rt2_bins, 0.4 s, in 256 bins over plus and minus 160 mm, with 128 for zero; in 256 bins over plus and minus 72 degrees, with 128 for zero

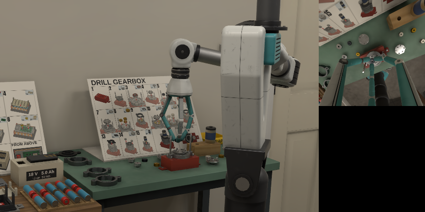R 291 -417 95, 0 0 -100, -100 10 0, 14, tips 0 -12 199, 12 7 199, -12 7 199. Base. Camera -153 1188 500, 30 -94 -18, -95 -31 4

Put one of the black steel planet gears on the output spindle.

0 129 127 117 128 128 128 255 128 128 128 128 128 128 128 128 128 128 128 128
